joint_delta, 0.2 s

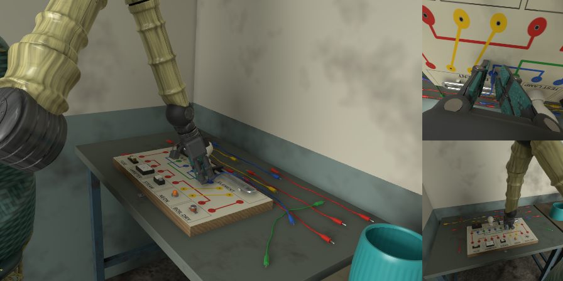R joints 141 -12 -7 128 13 4 26, 643 -274 65, 31 -23 -92, 58 81 0, 24. Torso joints 578. Base. Camera -309 -840 566, 82 47 -33, 51 -86 5

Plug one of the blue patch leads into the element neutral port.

R509526501482488435489500
